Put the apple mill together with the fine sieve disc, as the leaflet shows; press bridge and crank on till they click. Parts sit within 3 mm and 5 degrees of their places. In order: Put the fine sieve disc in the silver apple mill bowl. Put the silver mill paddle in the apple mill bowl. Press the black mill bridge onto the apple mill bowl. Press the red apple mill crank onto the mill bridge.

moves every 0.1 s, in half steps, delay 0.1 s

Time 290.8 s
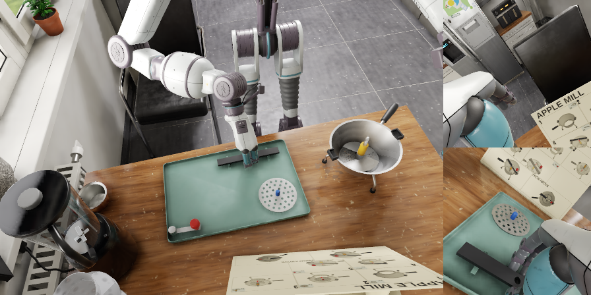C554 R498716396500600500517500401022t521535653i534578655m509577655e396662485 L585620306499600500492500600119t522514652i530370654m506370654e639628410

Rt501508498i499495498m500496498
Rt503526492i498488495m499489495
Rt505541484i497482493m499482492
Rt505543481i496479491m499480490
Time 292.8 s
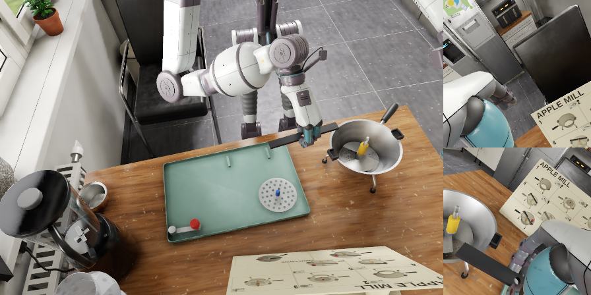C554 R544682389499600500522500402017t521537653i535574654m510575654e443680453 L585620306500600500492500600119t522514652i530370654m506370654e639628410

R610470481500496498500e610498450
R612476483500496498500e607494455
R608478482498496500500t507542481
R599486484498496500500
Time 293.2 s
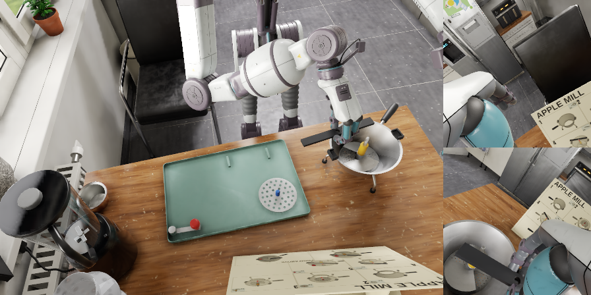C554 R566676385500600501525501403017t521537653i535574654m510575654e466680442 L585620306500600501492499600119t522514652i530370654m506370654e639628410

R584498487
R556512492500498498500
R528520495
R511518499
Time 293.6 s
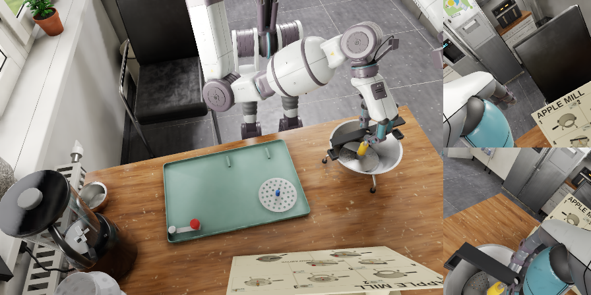C554 R584675382499600501527501404017t522537653i535574654m510575654e482678437 L586620306500600500492500600119t522514652i530370654m506370654e639628410

R504512499
hold
hold
hold
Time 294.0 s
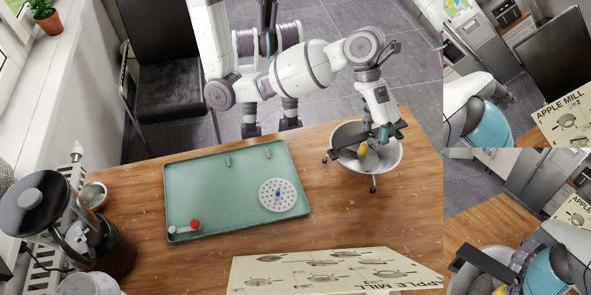C554 R586678382500600501527501404017t522537653i535574654m510575654e482679438 L585619306500600500492500600119t522514652i530370654m506370654e639628410

R500500500
hold
R498502501498500501500
R496504501495502503500
R496506501
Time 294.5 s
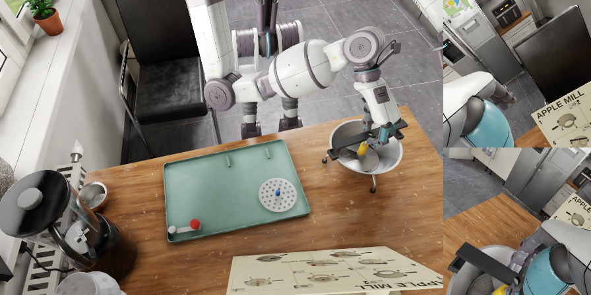C554 R586678382499600500527500404017t522537653i535574654m510575654e482679438 L585620306499600500492500600119t522514652i530370654m506370654e639628410

R498508501
R498508500
R500508500e493500496
R500510500i495479492m497478489
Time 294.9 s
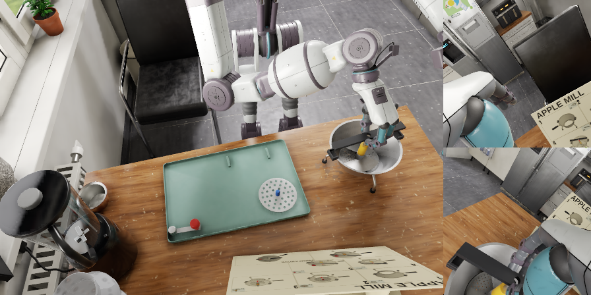C554 R585680382498600499526499403017t522537653i535574654m510575654e481679439 L585620306499600500492500600119t522514652i530370654m506370654e639628410

R500512500
R500518498
R502522499
R502522500t504541482i498476490m500480490
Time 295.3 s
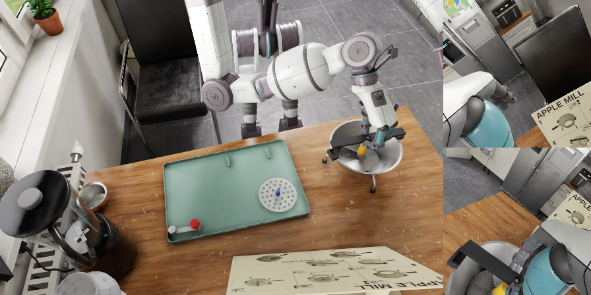C554 R585682382499600498526499403017t524538652i532576655m508574654e480679439 L585620306499600500492500600119t522514652i530370654m506370654e639628410

R500516500
R500510498
Rt503542482i495478491
hold
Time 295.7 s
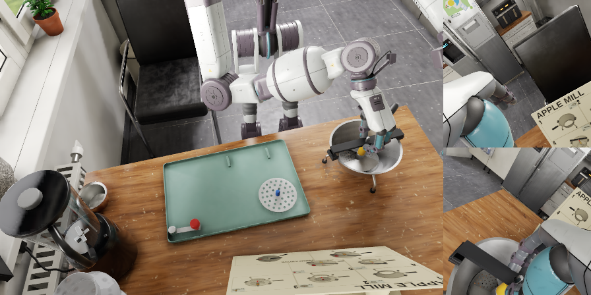C554 R585686382498600499526499403017t524537653i536575655m510574654e479680440 L585620306499600500492500600119t522514652i530370654m506370654e639628410

hold
R498502500498494500500
R498504500498490500500
R498506500499492498500
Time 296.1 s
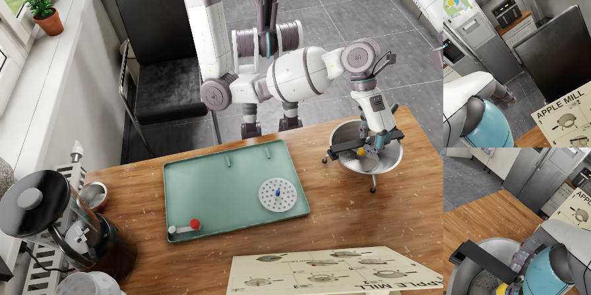C554 R585686382499600498527499404017t523537653i533575655m510574654e478680440 L585620306499600500492500600119t522514652i530370654m506370654e639628410

R500504500500496498500
R500506500500500500500
R500508500500504500500
R500508500500502500500
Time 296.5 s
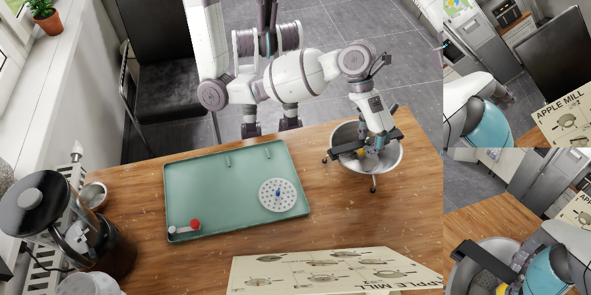C554 R585687382499600497531498405017t523537653i533575655m510574654e476680440 L585619306500600500492500600119t522514652i530370654m506370654e639628410

R500510500
R500510500502498500500
hold
hold
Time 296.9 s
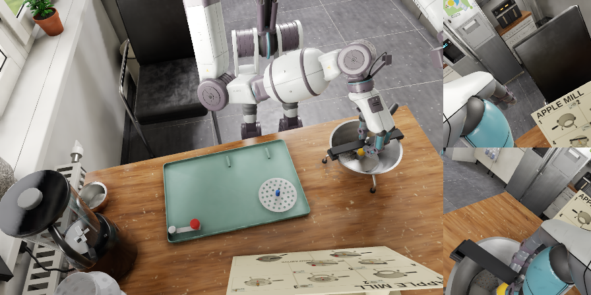C554 R585687382500600497530497405017t523537653i533575655m510574654e477680441 L585620306500600500492500600119t522514652i530370654m506370654e639628410

R500500500t502542482m497479489
R500492500
R500492500
R500492500
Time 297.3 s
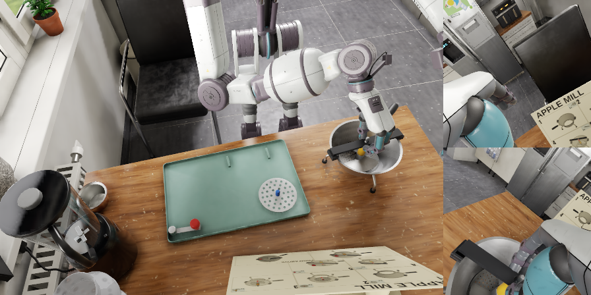C554 R585687382499600498530498405017t523537653i533575655m511574654e477680440 L585620306499600501492499600119t522514652i530370654m506370654e639628410

hold
hold
R500502500
R502506500500498500500
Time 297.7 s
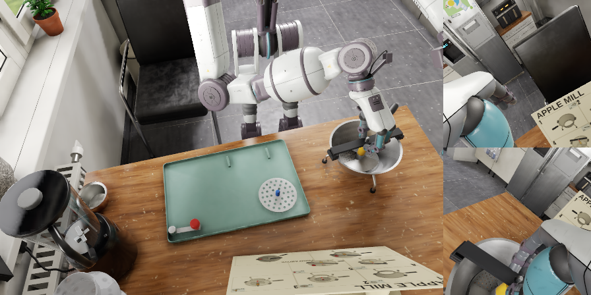C554 R585686382499600498530498405017t522537653i533575655m511574654e477680440 L585619306500600500492500600119t522514652i530370654m506370654e639628410

R501506502500496500500
R500506502i498479492
R500504500498500500500
R500506500498504500500
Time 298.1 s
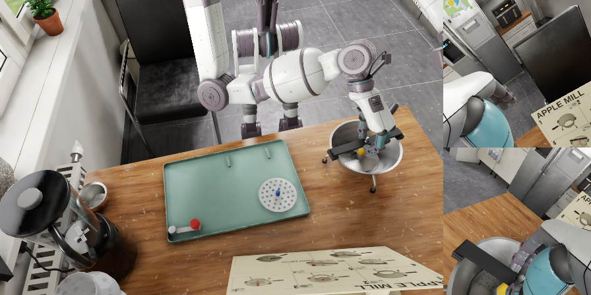C554 R585687382499600498532498405017t522537653i534575655m511574654e476680440 L585620306499600500492500600119t522514652i530370654m506370654e639628410

R500506500i496481492m496478488
R500508500502500500500
R500508500502498500500
Ri495482493m504480490
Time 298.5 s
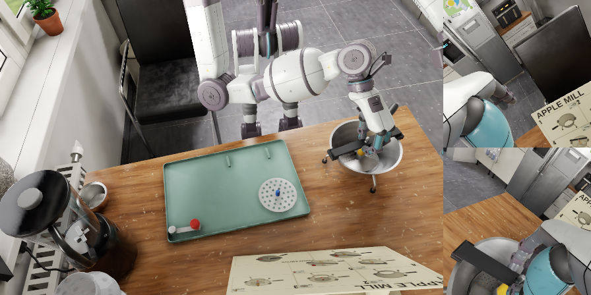C554 R585687382500600497531497405017t521537653i535574654m504574654e477680441 L585619306499600500492500600119t522514652i530370654m506370654e639628410

hold
hold
R500498500i497480493m499479489e497498495
R500492500e498496491
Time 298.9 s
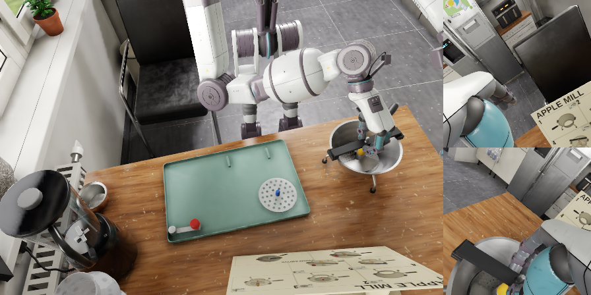C554 R585687382500600498531498405017t521537653i534574654m509574654e476680441 L585620306500600500492500600119t522514652i530370654m506370654e639628410

R500492500
R500494500
hold
hold
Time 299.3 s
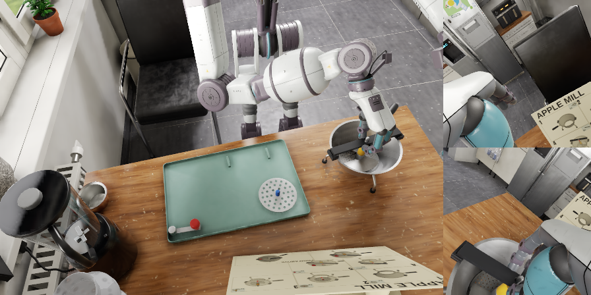C554 R585686382500600498531498405017t521537653i535575655m505574654e476680440 L585620306499600500492500600119t522514652i530370654m506370654e639628410

R500502500500502498500
R502504499501504494500
R502506500
R500506500500500498500
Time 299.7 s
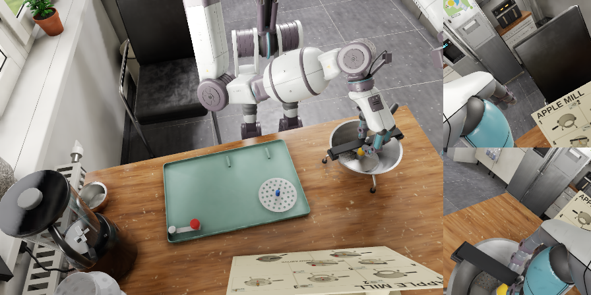C554 R585686382501600498530498405017t521537653i535574655m505574654e476680440 L585620306499600500492500600119t522514652i530370654m506370654e639628410

R500506500500500500500
R500506500500504500500
hold
R500504502500500500500
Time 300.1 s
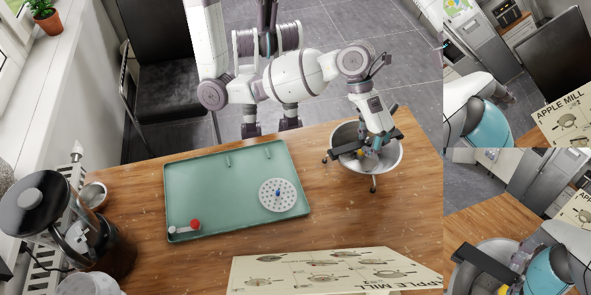C554 R585687382502600498529498404017t521537653i535574655m505574654e476680441 L585619306500600500492500600119t522514652i530370654m506370654e639628410

hold
Rt503542482i495479492
hold
hold
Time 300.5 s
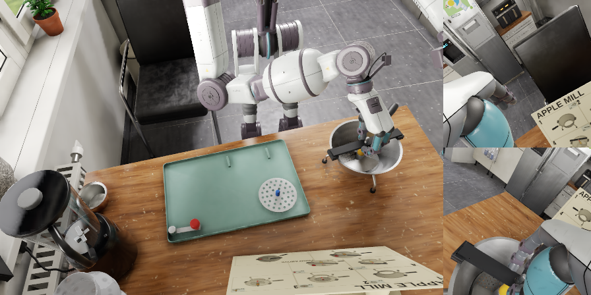C554 R585688382502600498529498404017t520537653i534574655m505574654e476680442 L585619306500600500492500600119t522514652i530370654m506370654e639628410

R500506500
R500512500
R500516500
R498518500
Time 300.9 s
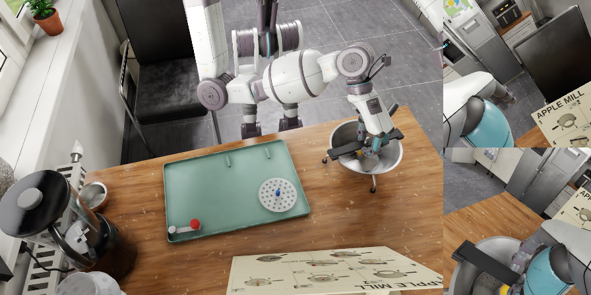C554 R586689382502600498529498404017t520537653i534574655m504574654e476681442 L585619306499600500492500600119t522514652i530370654m506370654e639628410

R498524500
R498528500
Rt507542481i496478490m503481490
R498524500
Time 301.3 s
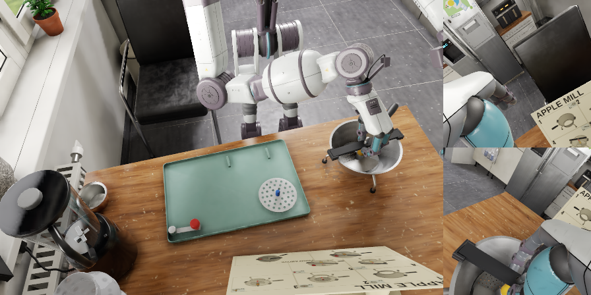C554 R586689382503600498529497404017t519537653i534574655m505574653e476681443 L585620306500600500492500600119t522514652i530370654m506370654e639628411

R498514500
R498506500
R500498500
R500492500
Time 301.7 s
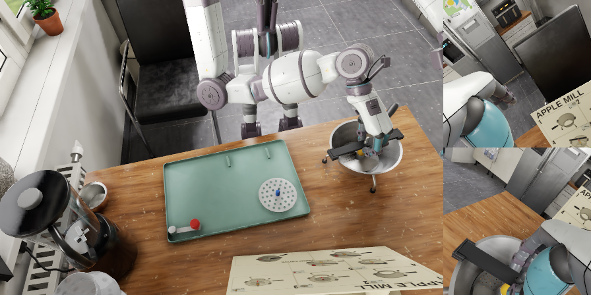C554 R585689382502600498529498404017t521537652i533575654m509575653e476681443 L585620306500600501492499600119t522514652i530370654m506370654e639628410

R500490500
R500488500
hold
R500492500
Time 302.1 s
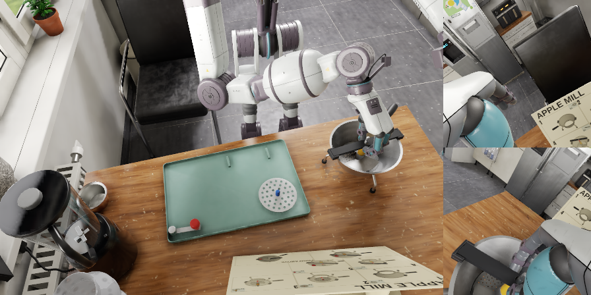C554 R585688382502600498529498404017t521537652i533575654m509575653e476681442 L585619306499600500492500600119t522514652i530370654m506370654e639628410

hold
hold
R500502500
R500506502
R500506502
